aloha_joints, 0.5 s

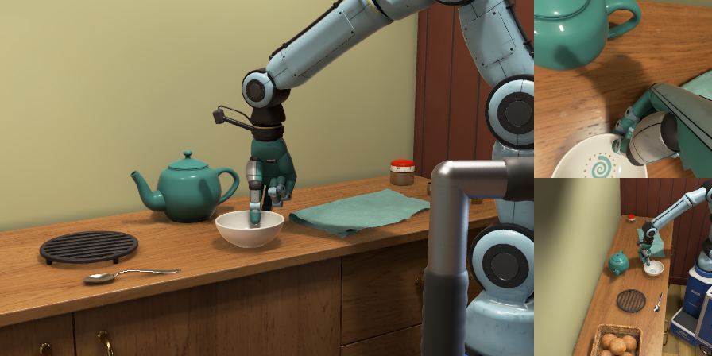R joints -57 -1 20 105 -5 55 74, 505 440 35, -53 13 -84, 81 -21 -54, 0, tips 17 48 148, 27 62 150, 8 63 149, -12 50 67, -26 49 61. Camera -922 397 433, 98 1 -22, 1 -100 -1
[-0.992, -0.017, 0.350, 1.829, -0.082, 0.960, 1.285, 0.00, 0.017, 0.048, 0.148, 0.027, 0.062, 0.150, 0.008, 0.063, 0.149, -0.012, 0.050, 0.067, -0.026, 0.049, 0.061]

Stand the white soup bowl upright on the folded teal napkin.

[-0.960, -0.047, 0.300, 1.795, -0.077, 1.071, 1.230, 0.00, 0.021, 0.076, 0.135, 0.024, 0.047, 0.143, 0.007, 0.051, 0.142, -0.012, 0.051, 0.067, -0.026, 0.049, 0.061]
